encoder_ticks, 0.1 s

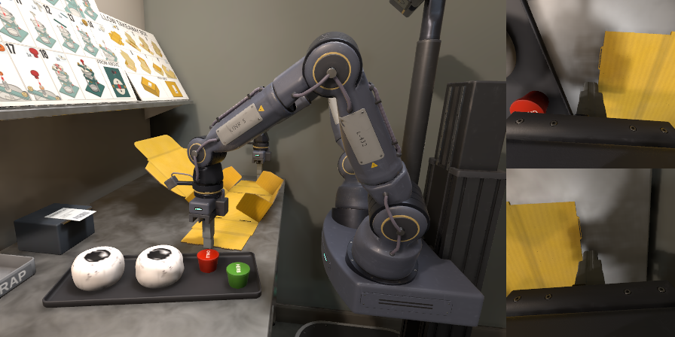R joints 28 19 6 99 -25 56 -4, 416 -403 19, 0 -1 -100, -10 -100 0, 0. L joints -7 30 -3 99 -22 55 13, 472 197 18, 0 -1 -100, -9 -100 1, 0. Torso joints 354. Base. Camera 290 839 365, 12 -96 -24, -99 -13 3
2363,2266,2113,3180,1763,2682,2005,0,1964,2388,2019,3170,1792,2679,2199,0,354,0,0,2048

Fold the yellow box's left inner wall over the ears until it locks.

2361,2277,2111,3184,1760,2672,2012,0,1960,2398,2018,3177,1787,2664,2206,0,354,0,0,2048
